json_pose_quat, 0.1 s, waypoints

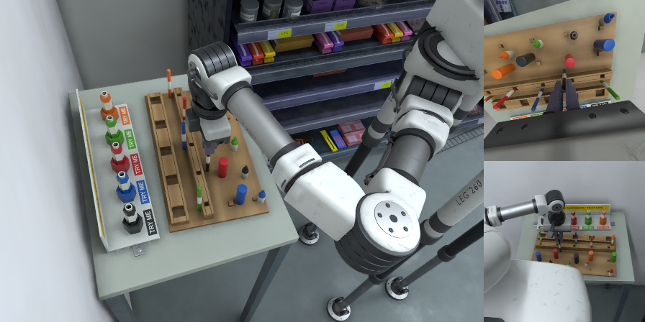R 645 -81 104, 0 0 -100, -5 100 0, 7. Base. Camera 787 392 776, -25 -52 -82, -95 28 11
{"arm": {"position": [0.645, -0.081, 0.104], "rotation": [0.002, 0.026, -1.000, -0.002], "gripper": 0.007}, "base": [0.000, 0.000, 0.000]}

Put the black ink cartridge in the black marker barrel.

{"arm": {"position": [0.661, -0.071, 0.179], "gripper": 0.005}}
